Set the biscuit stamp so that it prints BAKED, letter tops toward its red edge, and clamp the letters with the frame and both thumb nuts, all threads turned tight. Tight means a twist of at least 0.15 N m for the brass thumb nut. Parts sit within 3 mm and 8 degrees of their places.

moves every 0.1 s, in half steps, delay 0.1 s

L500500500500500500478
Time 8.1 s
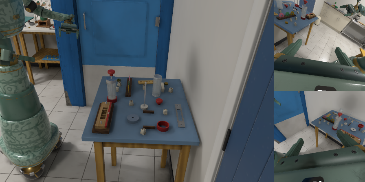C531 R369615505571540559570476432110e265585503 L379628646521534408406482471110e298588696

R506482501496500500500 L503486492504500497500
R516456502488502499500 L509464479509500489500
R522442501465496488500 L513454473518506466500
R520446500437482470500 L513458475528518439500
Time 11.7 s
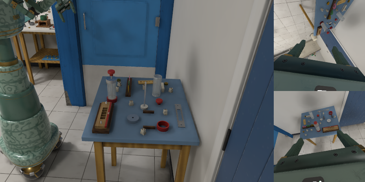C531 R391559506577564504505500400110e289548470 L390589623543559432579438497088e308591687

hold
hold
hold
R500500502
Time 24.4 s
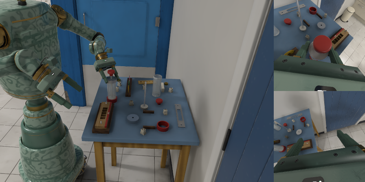C531 R444620426577564494491500400110e337593397 L469650520545564438419500441060e434624625

hold
L500492500
L500488500500500500493
hold
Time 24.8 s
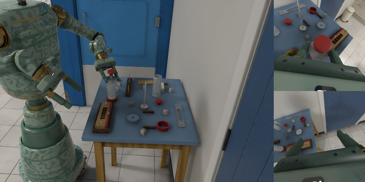C531 R444620426577564494491500400110e337593397 L469649520545564438419500441059e434624625

L498494500
hold
hold
hold
L500498502
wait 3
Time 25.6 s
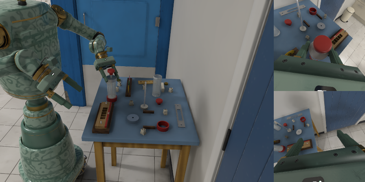C531 R444620426577564494491500400110e337593397 L469648520545564438419499441059e434624625

L499498512
L499496524
L500498534
L500500536
L500502530
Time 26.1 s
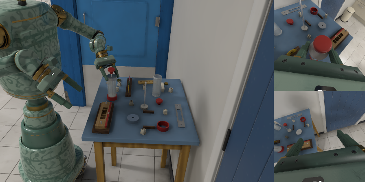C531 R444620426577564494491500400110e337593397 L469648524545564438419500441059e433622629

L500504520
L499506510
L500506504
hold
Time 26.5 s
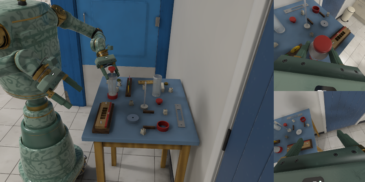C531 R444620426577564494491500400110e337593397 L469649528545564438419500441059e431620633

hold
hold
L500500500500500500521
hold
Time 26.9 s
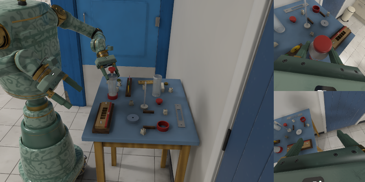C531 R444620426577564494491500400110e337593397 L469649529545564438419500441059e430620634

hold
hold
L495494505
L488486513
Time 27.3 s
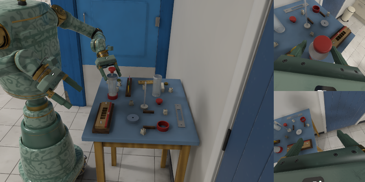C531 R444620426577564494491500400110e337593397 L469649529545564438419500441080e430620634

L483476522
L476468529
L476468531
L481472526
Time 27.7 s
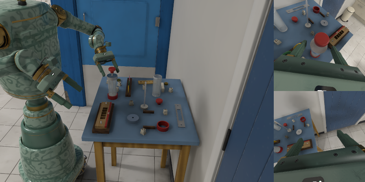C531 R444620426577564494491500400110e337593397 L465644534545564438419500441080e429616638

L488482519
L495490507
L498498502
hold
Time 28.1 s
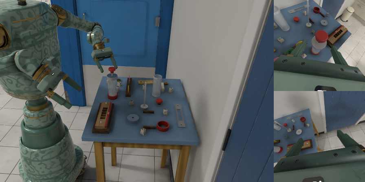C531 R443620426577564494491500400110e337593397 L463641537545564438419500441080e428612642

hold
L509516525506496499493
L520534553510488497500
L529552578512472499500
L531562589511456505493
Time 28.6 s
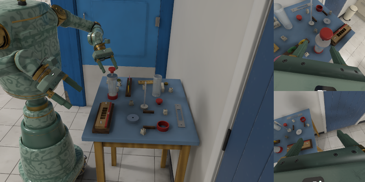C531 R444620426577564494491500400110e337593397 L466646543549567444423503437073e424611646

L533568591507444505500
L532570587503444504493
L525574574498456504500
L519574559493470505493
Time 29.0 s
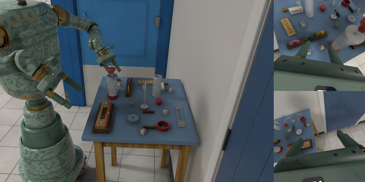C531 R444620426577564494491500400110e337593397 L473660561563571467450504413059e418613649

L510558533494486503500
L504536515498496502493
L500516504
L498504500500500500493
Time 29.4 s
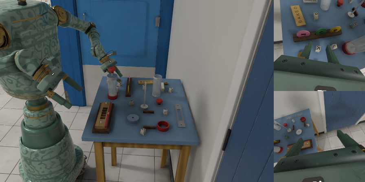C531 R444620426577564494491500400110e337593397 L475670568564571471459500409045e416614650

L500500500
L500500500500500500493
hold
hold
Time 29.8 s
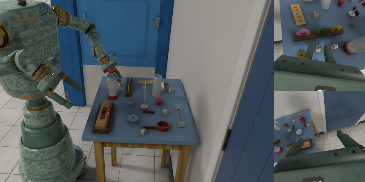C531 R444620426577564494491500400110e337593397 L475671568564571471459500409031e416615650

L500504498500498500500
L503510494500496500500
L502518496
L500524498
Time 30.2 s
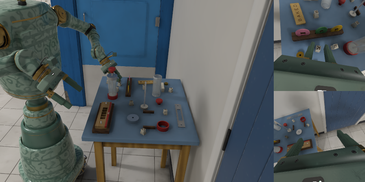C531 R443620426577564494491500400110e337593397 L475673567564571472460500408031e416616649

L500524500
L500520500
L500514500
L500508500
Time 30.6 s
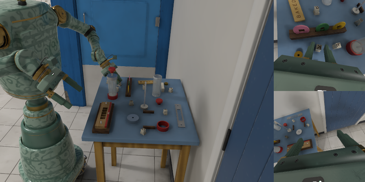C531 R444620426577564494491500400110e337593397 L475677567564571472460500408031e415619648

hold
L498500500
hold
hold
L500498500500500500469
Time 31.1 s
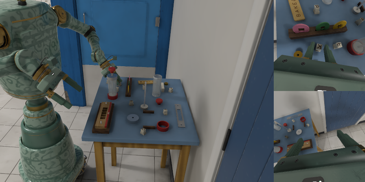C531 R444620426577564494491500400110e337593397 L475678567564571472460500408031e415619647

hold
hold
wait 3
L500496500
L500472498
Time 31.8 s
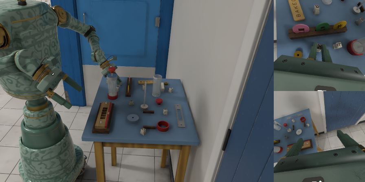C531 R444620426577564494491500400110e337593397 L475678567564571472460500408016e415619647

L503442494
L506416483502498498500
L512404469504496499500e529502481
L516404454506494499500
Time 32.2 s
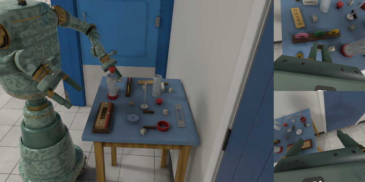C531 R443620426577564493491500400110e337593397 L477663563565571473461501408016e419617647

L521408442506492499500
L525416433504490500500
L527422427502488500500
L528428421500486500500
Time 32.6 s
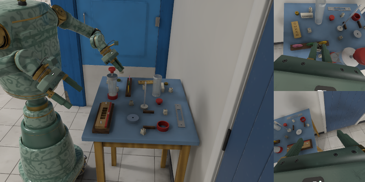C531 R444620426577564493491500400110e337593397 L480647552566572479466503406016e428621636

L528436419500486500500
L523444412500486498500
L518452405500486498500
L504464400500486498500
